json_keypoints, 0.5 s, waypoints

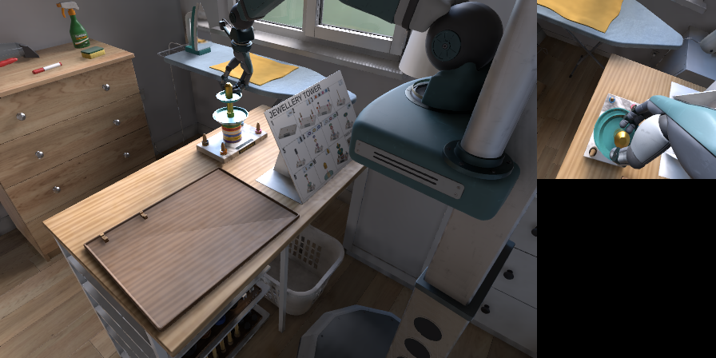R 769 -51 1055, 30 56 -77, -16 -77 -62, 36, tips 15 21 124, 24 72 125, 7 73 126. Base. Camera -139 668 1534, 56 -56 -61, -71 -71 0
{"arm": {"points": [733.6, -118.6, 1148.1, 773.5, -29.6, 1072.7, 764.6, -73.1, 1037.8], "thumb": [15.0, 21.1, 124.4], "index": [23.7, 72.5, 125.4], "middle": [6.7, 72.7, 125.5]}, "base": [0.0, 0.0, 0.000]}

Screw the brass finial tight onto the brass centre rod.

{"arm": {"points": [791.0, -94.4, 1160.6, 749.7, -32.8, 1062.0, 791.6, -64.8, 1040.9], "thumb": [14.0, 20.5, 124.5], "index": [23.8, 72.9, 125.2], "middle": [6.7, 72.8, 125.6]}, "base": [0.0, 0.0, 0.001]}
